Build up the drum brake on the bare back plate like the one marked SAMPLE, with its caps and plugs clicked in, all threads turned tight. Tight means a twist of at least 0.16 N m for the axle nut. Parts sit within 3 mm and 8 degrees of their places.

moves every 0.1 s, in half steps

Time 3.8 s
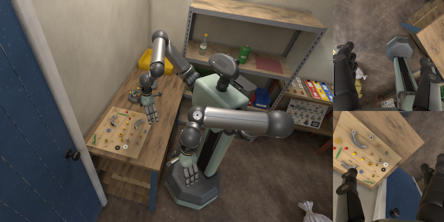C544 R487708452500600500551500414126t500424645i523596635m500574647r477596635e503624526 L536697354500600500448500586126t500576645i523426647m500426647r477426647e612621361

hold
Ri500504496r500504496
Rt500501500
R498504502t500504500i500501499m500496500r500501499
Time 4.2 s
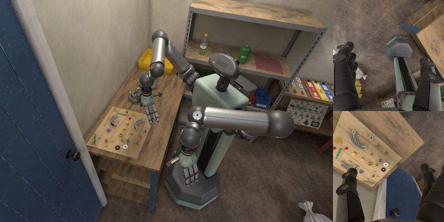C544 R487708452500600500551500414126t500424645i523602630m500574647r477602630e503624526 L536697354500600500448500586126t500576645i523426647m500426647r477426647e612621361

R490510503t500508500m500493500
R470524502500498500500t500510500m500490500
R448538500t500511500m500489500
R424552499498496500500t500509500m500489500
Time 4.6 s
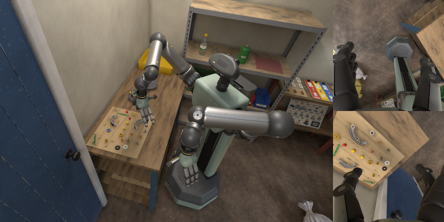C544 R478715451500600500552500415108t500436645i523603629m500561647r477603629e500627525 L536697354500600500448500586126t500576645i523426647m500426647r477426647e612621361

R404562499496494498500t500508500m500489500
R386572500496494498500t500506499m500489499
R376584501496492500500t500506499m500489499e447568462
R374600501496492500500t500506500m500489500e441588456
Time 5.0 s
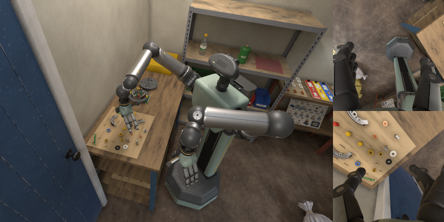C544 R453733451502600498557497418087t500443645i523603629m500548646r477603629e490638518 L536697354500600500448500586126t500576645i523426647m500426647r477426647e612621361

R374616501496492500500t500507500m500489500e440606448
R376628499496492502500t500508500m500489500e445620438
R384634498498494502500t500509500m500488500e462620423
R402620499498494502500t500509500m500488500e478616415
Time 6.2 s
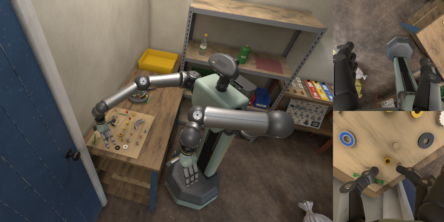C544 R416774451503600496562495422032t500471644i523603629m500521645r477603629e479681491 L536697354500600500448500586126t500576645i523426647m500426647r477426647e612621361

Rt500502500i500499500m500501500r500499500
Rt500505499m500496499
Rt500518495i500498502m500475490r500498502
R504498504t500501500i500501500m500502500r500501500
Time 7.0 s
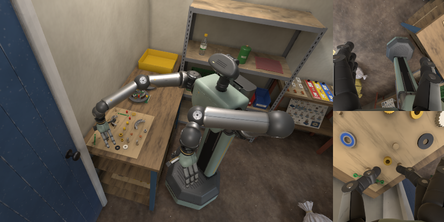C544 R416774451503600496562495422031t500475644i523599632m500523646r477599632e479680492 L536697354500600500448500586126t500576645i523426647m500426647r477426647e612621361

hold
Ri500502498r500502498
R504506504
R506518506502500498500i500505496r500505496
R506526506
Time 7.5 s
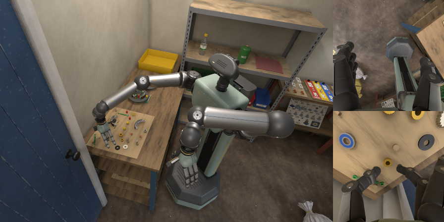C544 R417776452503600497562495422031t500475645i523598634m500524647r477598634e479682491 L536697354500600500448500586126t500576645i523426647m500426647r477426647e612621361

R506524502
R504520502
R504518502
R504514504
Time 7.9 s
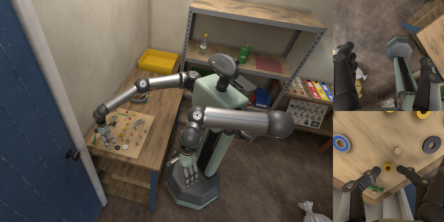C544 R417780452504600497562495422031t500475645i523601630m500524647r477601630e479685490 L536697354500600500448500586126t500576645i523426647m500426647r477426647e612621361

R504508504
R504502502
R504500502
Rm500499500
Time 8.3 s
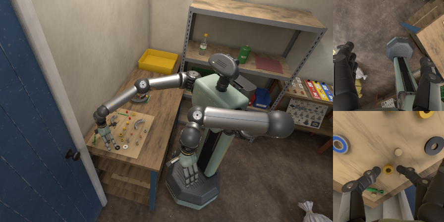C544 R417782452504600497562495422031t500475645i523602630m500524647r477602630e479686490 L536697354500600500448500586126t500576645i523426647m500426647r477426647e612621361

Rt500504500m500496500
Rt500507500m500492500
Rt500510500m500490500
Rt500502500m500496499
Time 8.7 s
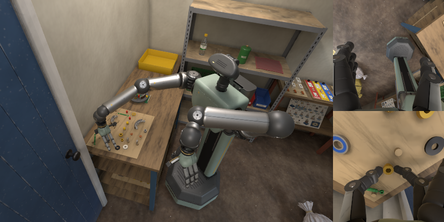C544 R417782452504600497562495422019t500481645i523602630m500517647r477602630e479686490 L536697354500600500448500586126t500576645i523426647m500426647r477426647e612621361

Rt500505499i500498501m500491497r500498501
Rt500508497i500495504m500486494r500495504
Ri500492506r500492506
Rt500510496i500494505m500487495r500494505
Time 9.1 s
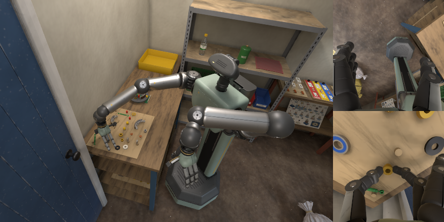C544 R417782452504600497562495422016t500481645i523592638m500515646r477592638e479686490 L536697354500600500448500586126t500576645i523426647m500426647r477426647e612621361

Ri500496503m500488496r500496503
hold
Rt500509497i500499500r500499500
R504496502
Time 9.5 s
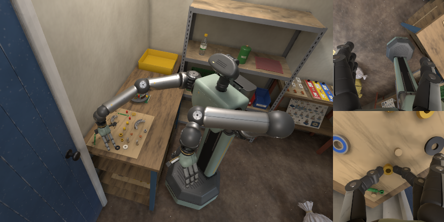C544 R417782452504600497562495422016t500482644i523588640m500516646r477588640e479686490 L536697354500600500448500586126t500576645i523426647m500426647r477426647e612621361

R504494502
R504492502
R504490504
R504488504
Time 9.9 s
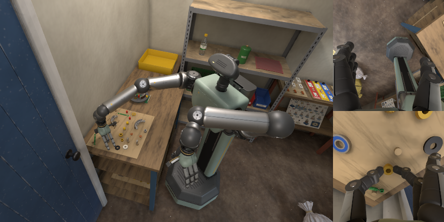C544 R417781452504600497562495422016t500482644i523584643m500516646r477584643e479686490 L536697354500600500448500586126t500576645i523426647m500426647r477426647e612621361

R504486502
R504488502
R504490502
hold
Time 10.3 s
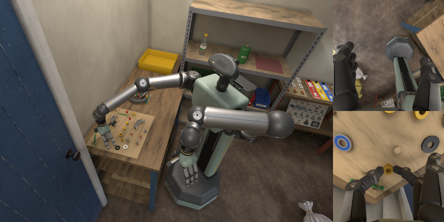C544 R417779452504600497562495422016t500482644i523584643m500516646r477584643e479684490 L536697354500600500448500586126t500576645i523426647m500426647r477426647e612621361

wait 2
R504496504 L502496502
R504488504e502494496 L502488502e492490501
R504474502e502480494 L502474502e492476501
R504460502e501468492 L502460502e492464501
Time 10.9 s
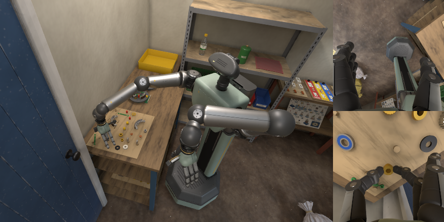C544 R417776452504600497562495422016t500482644i523584643m500516646r477584643e479681490 L536694354500600500448500586126t500576645i523426647m500426647r477426647e612618361

R504448502e501462492 L504450502e492458503
R504446504e502460494 L504448502e492456505
R504454504e501464492 L502456502e492458503
R504460502e503468490 L500460502e492460501
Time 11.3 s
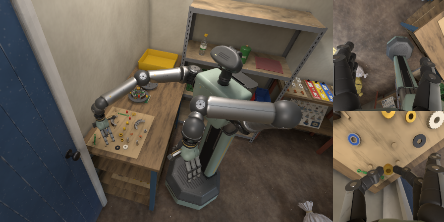C544 R417765452503600497562495422016t500482644i523584643m500516646r477584643e479671491 L536683354500600500448500586126t500576645i523426647m500426647r477426647e612608362

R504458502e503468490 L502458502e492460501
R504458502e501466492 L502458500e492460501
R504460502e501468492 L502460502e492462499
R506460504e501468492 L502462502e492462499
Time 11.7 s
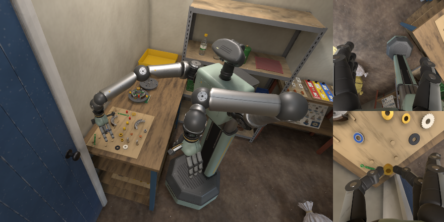C544 R417757452504600497562495422016t500482644i523584643m500516646r477584643e479662491 L536674354500600500448500586126t500576645i523426647m500426647r477426647e612600362

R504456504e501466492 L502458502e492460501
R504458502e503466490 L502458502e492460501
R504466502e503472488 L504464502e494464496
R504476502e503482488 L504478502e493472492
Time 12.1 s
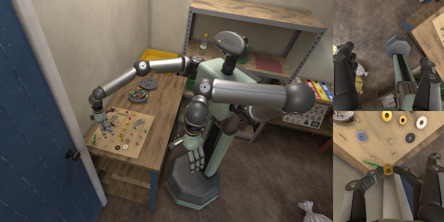C544 R417748452504600497562495422016t500482644i523584643m500516646r477584643e479654491 L536666354500600500448500586126t500576645i523426647m500426647r477426647e612591361

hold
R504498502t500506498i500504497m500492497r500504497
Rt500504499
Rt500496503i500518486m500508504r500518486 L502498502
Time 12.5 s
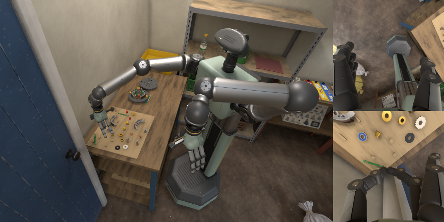C544 R417747451504600497562495422000t500490642i523584643m500504642r477584643e479652490 L536665354500600500448500586126t500576645i523426647m500426647r477426647e612589361

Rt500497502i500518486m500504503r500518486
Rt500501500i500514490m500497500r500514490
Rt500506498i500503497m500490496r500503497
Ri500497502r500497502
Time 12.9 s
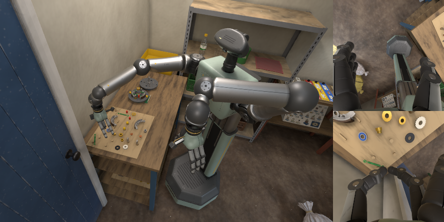C544 R417747452504600497562495422000t500489643i523597634m500505644r477597634e479652490 L536665354500600500448500586126t500576645i523426647m500426647r477426647e612589360

R506500502500502500500i500496503m500495497r500496503
R510504503500506500500t500497500i500501499m500504500r500501499
R518512505500514500500t500489502i500507495m500515503r500507495
R530524506500528500500t500485502i500509493m500519503r500509493
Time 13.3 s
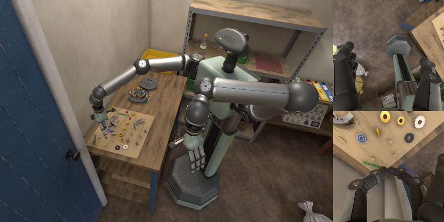C544 R418749452504600497558495419002t500488643i523595635m500508644r477595635e478652493 L536665354500600500448500586126t500576645i523426647m500426647r477426647e612589360

R547538507500542500500t500487502
R563554508498558500500
R573564507498568502500
R577570508498572502500i500501499r500501499
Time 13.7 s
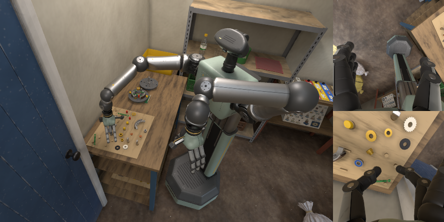C544 R431761453501600496520496402030t500476645i523602630m500523646r477602630e475658508 L536665354500600500448500586126t500576645i523426647m500426647r477426647e612589360

R571566507498568500500e499542540
R557556506500556498500
R542540503500542500500i500502498r500502498
R526524502500526500500
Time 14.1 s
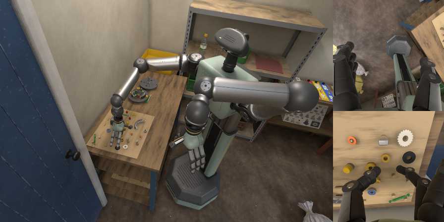C544 R443773454498600496478495403031t500475645i523601631m500523646r477601631e475666516 L536665354500600500448500586126t500576645i523426647m500426647r477426647e612589360

R512510501498512500500
R506502502498504500500
R504500502
hold
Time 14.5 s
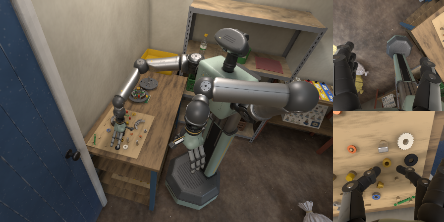C544 R445775454498600495472495404031t500475645i523601631m500523646r477601631e475667517 L536665354500600500448500586126t500576645i523426647m500426647r477426647e612589360

hold
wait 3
R500498500
hold
hold
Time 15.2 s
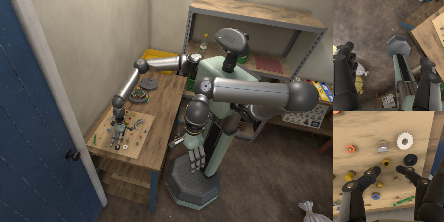C544 R444775454498600495472495404031t500475645i523601631m500523646r477601631e475667516 L536665354500600500448500586126t500576645i523426647m500426647r477426647e612589360

hold
R502506504
R502514506502502500500
R502518506
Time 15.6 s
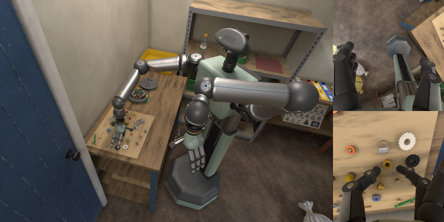C544 R444777455498600496471496404031t500475645i523601631m500523646r477601631e476668516 L536665354500600500448500586126t500576645i523426647m500426647r477426647e612589360

R502520502500500500500
R502520502
R504518502
R502512500
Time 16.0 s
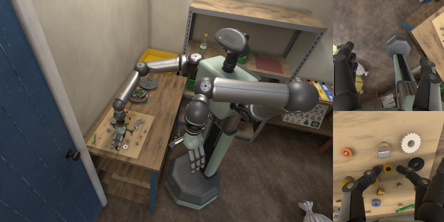C544 R445781455498600496472496404031t500475645i523601631m500523646r477601631e476671515 L536665354500600500448500586126t500576645i523426647m500426647r477426647e612589360

R502506500
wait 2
R502498502t500502500i500502498m500499500r500502498
Rt500505500m500496500
Rt500509500m500492500
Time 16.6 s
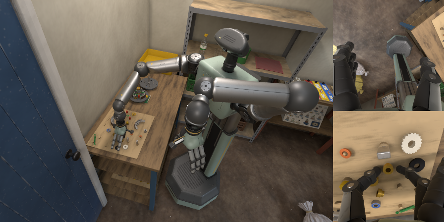C544 R445782455498600496472495404029t500476645i523601631m500523646r477601631e476672515 L536665354500600500448500586126t500576645i523426647m500426647r477426647e612589360

Rt500505500i500502498m500490500r500502498
Rt500505500m500496500
hold
Rt500504498i500502498m500496498r500502498
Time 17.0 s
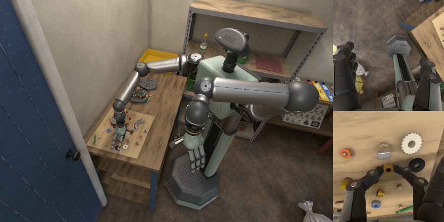C544 R445782455498600496472495404018t500482645i523600631m500517647r477600631e476672515 L536665354500600500448500586126t500576645i523426647m500426647r477426647e612589360

Rt500507497i500499501m500490496r500499501
Rt500509496i500495504m500485494r500495504
Ri500493505r500493505
Ri500493506r500493506
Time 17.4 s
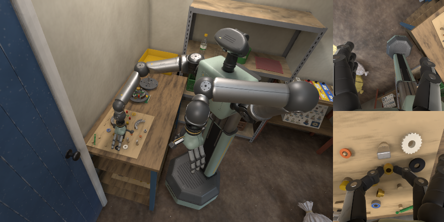C544 R444782455498600496472495404015t500483644i523594636m500516646r477594636e476672515 L536665354500600500448500586126t500576645i523426647m500426647r477426647e612589360

Ri500493505r500493505
Ri500493504r500493504
Ri500494504r500494504
Ri500495503r500495503
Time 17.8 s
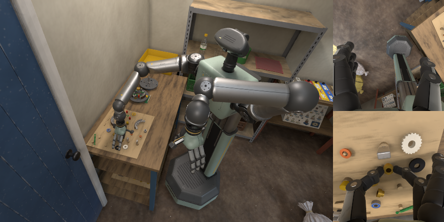C544 R445782455498600496472495404015t500483644i523587641m500516646r477587641e476672515 L536665354500600500448500586126t500576645i523426647m500426647r477426647e612589360

R502494500i500494503r500494503
R502492500i500496502r500496502
R502490502
R503486508i500497501r500497501
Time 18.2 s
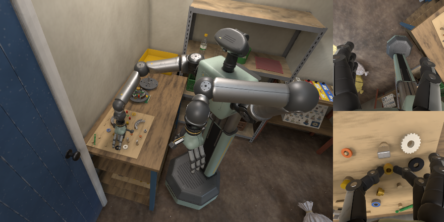C544 R445781455498600496472496404015t500483644i523583643m500516646r477583643e476671515 L536665354500600500448500586126t500576645i523426647m500426647r477426647e612589360

R505480518
R511464535500498500500
R514448555500496500500i500497501r500497501
R520432581500494500500
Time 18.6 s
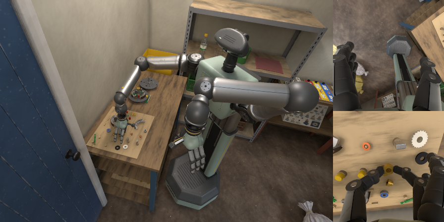C544 R447772464498600496474495404015t500483644i523579644m500516646r477579644e476667525 L536665354500600500448500586126t500576645i523426647m500426647r477426647e612589360

R525420598500494498500e513448601
R528422610500492498500e526450610
R529432618500490500500
R531452622500488500500
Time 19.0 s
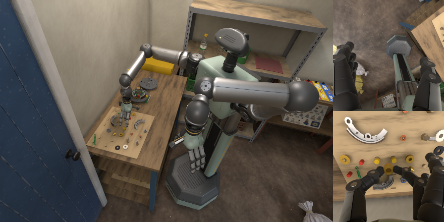C544 R452756489498600495480495402015t500483644i523578645m500516646r477578645e482657551 L536665355500600500448500586126t500576645i523426647m500426647r477426647e612589360

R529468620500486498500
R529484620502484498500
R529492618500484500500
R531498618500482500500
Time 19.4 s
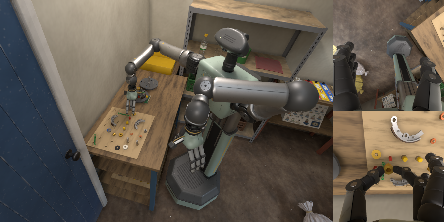C544 R457753513499600495491495401015t500483644i523578645m500516646r477578645e496656574 L536665355500600500448500586126t500576645i523426647m500426647r477426647e612589360

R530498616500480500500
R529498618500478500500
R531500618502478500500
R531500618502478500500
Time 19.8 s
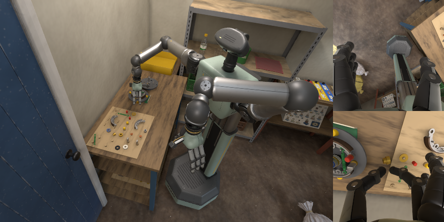C544 R464753543501600495509495401001t500488642i523578645m500506642r477578645e514658590 L536665355500600500448500586126t500576645i523426647m500426647r477426647e612589360

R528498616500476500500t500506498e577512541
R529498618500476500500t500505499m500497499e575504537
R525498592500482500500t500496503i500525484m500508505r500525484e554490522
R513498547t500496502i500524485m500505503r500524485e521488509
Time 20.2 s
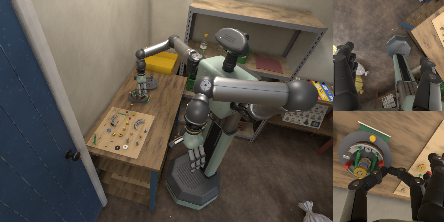C544 R469753564502600494523494403000t500490642i523582643m500505643r477582643e530658598 L536665355500600499448501586126t500576645i523426647m500426647r477426647e612589360

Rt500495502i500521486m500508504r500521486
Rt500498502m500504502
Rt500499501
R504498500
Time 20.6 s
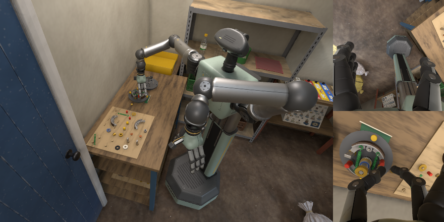C544 R469753565502600495523495403009t500485645i523602630m500512646r477602630e530657598 L536665354500600500448500586126t500576645i523426647m500426647r477426647e612589361

hold
R502498500t500498500m500503500
R496498496t500494500m500506500
R487498491t500491500m500509500
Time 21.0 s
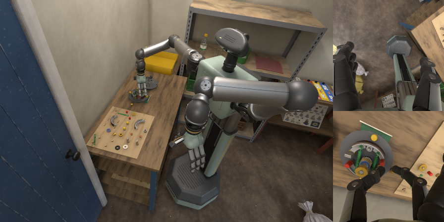C544 R468753565502600495523495403015t500483645i523602629m500516647r477602629e529657598 L536665355500600499448500586126t500576645i523426647m500426647r477426647e612589361

R475500482504500502500t500490500m500509500
R460502475m500507500
R448502470506500502500
R446502468506500502500
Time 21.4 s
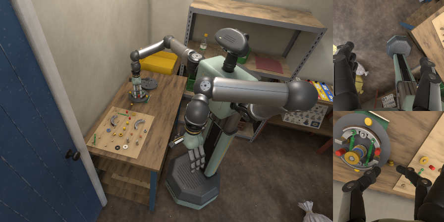C544 R458754559501600499523498403031t500475645i523602629m500524647r477602629e520657593 L536665355500600499448501586126t500576645i523426647m500426647r477426647e612589361

R450502470506500502500
R460500477504500502500
R477498486502500502500
R491498493
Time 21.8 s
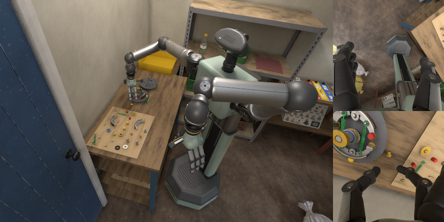C544 R450755555501600501523501403032t500474645i523602629m500524647r477602629e511658587 L536665355500600500448500586126t500576645i523426647m500426647r477426647e612589360

hold
hold
hold
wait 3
R504496498
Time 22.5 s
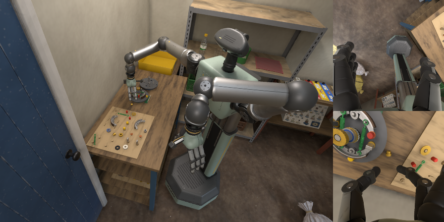C544 R450755555501600501523501403032t500474645i523602629m500524647r477602629e510658587 L536665355500600500448500586126t500576645i523426647m500426647r477426647e612589360

hold
hold
R502498500500506502500t500501500m500499500
R502498500500514502500
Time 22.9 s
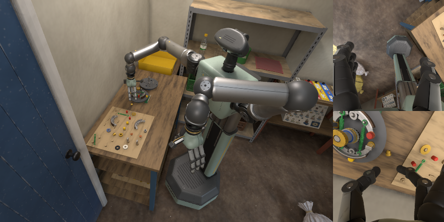C544 R450755555500600501520501402032t500474645i523602629m500524647r477602629e510658587 L536665355500600499448500586126t500576645i523426647m500426647r477426647e612589360

R502498500500528504500t500504499i500499501m500494498r500499501
R502498498500544506500t500501500i500501500m500499500r500501500
R502500498501562508500t500502500m500498500
R502502498501576508500t500505499i500497502m500494499r500497502
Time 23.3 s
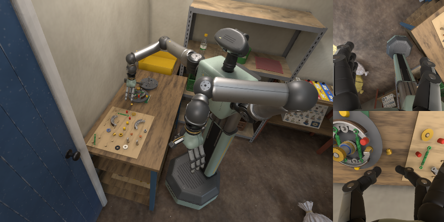C544 R450755554495600503482502402027t500476645i523603629m500521646r477603629e512658588 L536665355500600499448500586126t500576645i523426647m500426647r477426647e612589360

R502510498503584510500t500500501i500499500m500500501r500499500
R502522498505588510500t500504499i500500499m500495499r500500499
R500538496505588510500t500499501i500502498m500503501r500502498
R498552496507588508500i500502498r500502498
